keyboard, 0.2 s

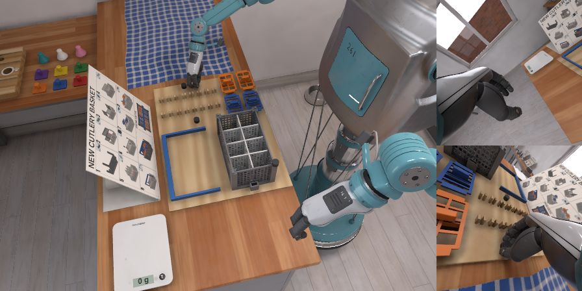R -138 1000 993, -1 100 0, -39 0 -92, 15, tips 15 32 124, 22 61 126, 4 62 126. L 155 634 239, 0 100 0, 95 0 33, 40, tips 15 -19 124, 21 -74 125, 4 -74 125. Base. Camera 1027, -4 83 56, 100 5 0

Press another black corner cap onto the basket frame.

R> d1 r18 s1 q2 x14 index 0 -1 0 middle 0 -1 -1 L> x1
